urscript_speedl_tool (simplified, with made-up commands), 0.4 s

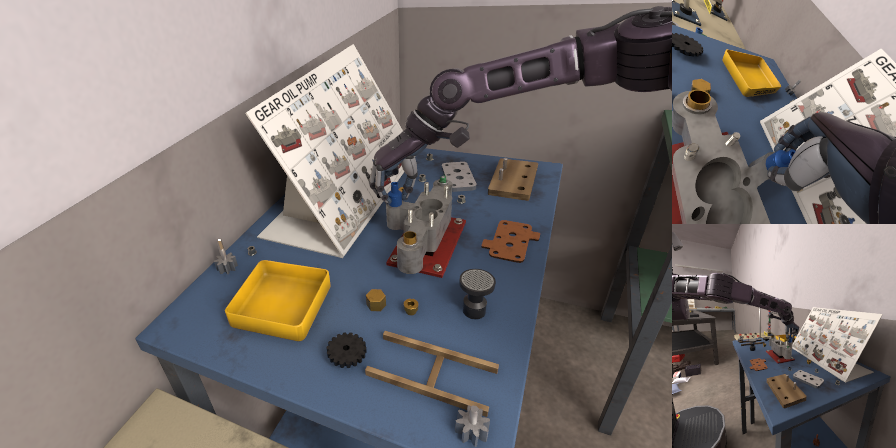R 63 425 685, -1 100 1, -100 -1 -7, 17, tips 13 23 104, 20 52 105, 5 53 105, -9 36 47, -18 35 43. Base. Camera 518, -6 57 82, 100 10 0

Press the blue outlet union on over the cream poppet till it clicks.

speedl(in_tool([0.000, 0.002, -0.010, 0.00, 0.00, 0.00]), a=5)
rq_move(223)
set_thumb([-0.007, -0.040, 0.014])
set_index([0.002, 0.020, 0.007])
set_middle([0.001, 0.022, 0.008])
set_ring([0.000, 0.000, 0.000])
set_little([0.000, 0.000, 0.000])
set_base([0.000, 0.000, 0.000])
